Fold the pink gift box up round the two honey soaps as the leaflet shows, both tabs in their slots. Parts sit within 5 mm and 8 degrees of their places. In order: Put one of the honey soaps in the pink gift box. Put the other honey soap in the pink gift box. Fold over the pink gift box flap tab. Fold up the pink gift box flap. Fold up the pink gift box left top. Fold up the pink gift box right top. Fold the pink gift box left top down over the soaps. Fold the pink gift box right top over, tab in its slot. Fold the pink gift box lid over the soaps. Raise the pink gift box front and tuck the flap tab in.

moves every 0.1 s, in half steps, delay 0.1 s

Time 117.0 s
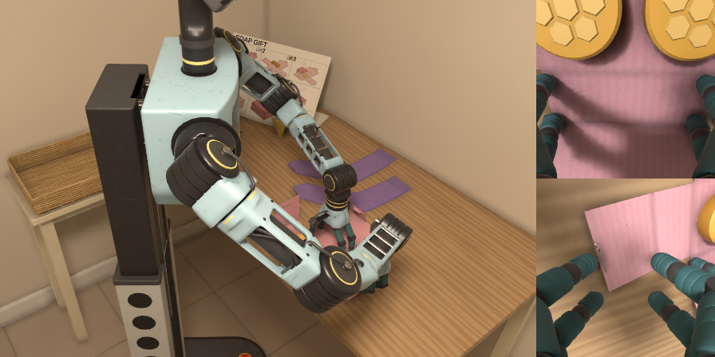C537 R564744469483594529453466581041t519471630i519528631m481528631r481472631e527665396 L552753515500600500439500579111t518563631i519437631m481436631r481563631e510668572

R445530465512480509500
R456516486510492509500 Lt501499500
R468506507510498509500 Li500506502m500502501
R475502519509498506500
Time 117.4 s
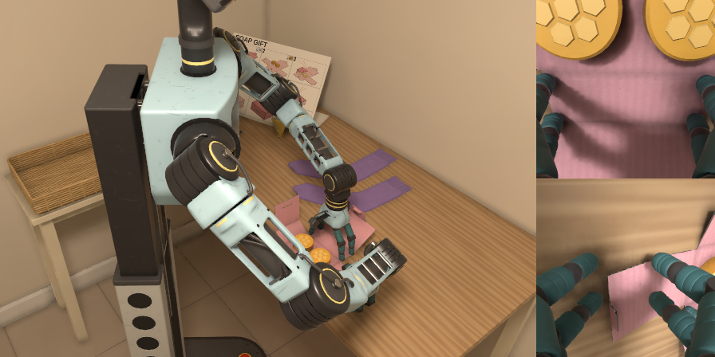C537 R554749464475591534445458572040t519471631i519528631m481528631r481472631e523667392 L552752515500600500439500579110t519563631i519437632m481437631r481563632e510668572

R477498528509500506500 Lr500495501
R482494523509500506500t500501500i500497500m500498500r500503500 Lm500502501
R493492513508500508500t500505499i500492498m500492498r500508498
R500490502509500506500t500507499i500488498m500488498r500512498 Li500506501
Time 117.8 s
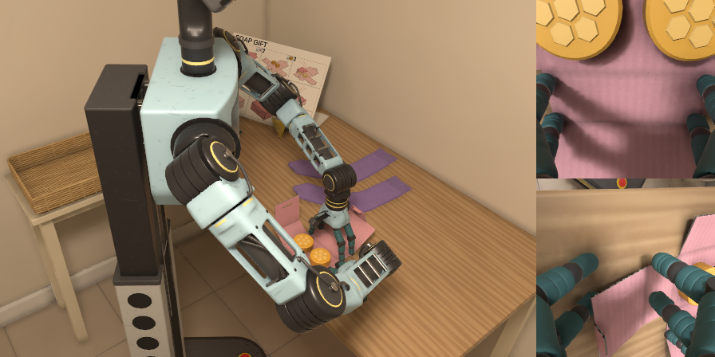C537 R551748467471588539447452570039t519472631i519527631m481528631r481472631e522668392 L552752515500600500439500579110t519563631i519437632m481437631r481563631e510668572

R503488497t500508498i500488497m500488497r500512497
R501488496t500506499r500509498
R500486498t500507499i500491498m500491498r500509498 Li500505501m500503501
R500486500t500504500i500496499m500495499r500505499
